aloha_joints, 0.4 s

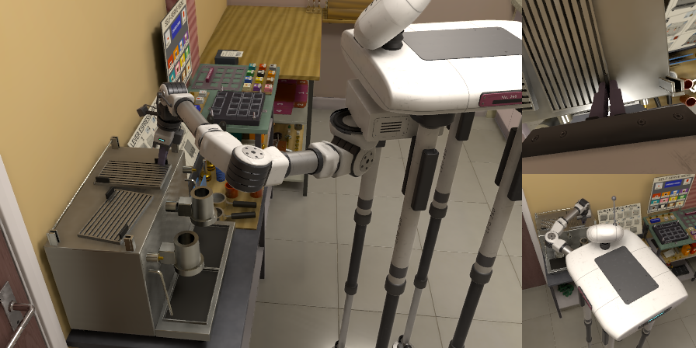R joints -35 105 81 101 86 87 -52, 763 -163 371, 24 -6 -97, -27 -96 -1, 5. Torso joints 687. Base. Camera 651 1141 1211, -11 -81 -57, -99 14 0
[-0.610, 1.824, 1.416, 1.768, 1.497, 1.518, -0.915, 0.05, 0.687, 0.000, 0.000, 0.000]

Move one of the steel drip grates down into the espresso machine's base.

[-0.741, 1.830, 1.324, 1.880, 1.423, 1.552, -0.764, 0.00, 0.687, 0.000, 0.000, 0.000]
